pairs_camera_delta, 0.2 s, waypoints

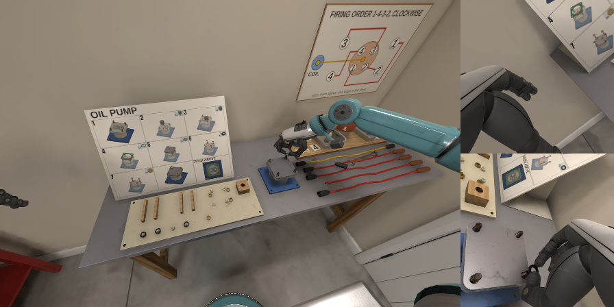R 209 4 573, 0 72 70, -90 -31 31, 3, tips 18 33 106, 18 59 108, 7 44 66. L -473 154 314, 0 71 70, 25 68 -69, 96, tips 15 12 123, 21 -106 124, 4 -106 125. Base. Head -14 44. Camera 481, 0 -71 -70

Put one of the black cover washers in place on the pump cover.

R: position x=-1 y=+3 z=+1 grip=-3 thumb thumb_x=+0 thumb_y=+1 thumb_z=-1 index index_x=+0 index_y=-3 index_z=-2 middle middle_x=+0 middle_y=+0 middle_z=+1 | L: position x=+0 y=+0 z=+0
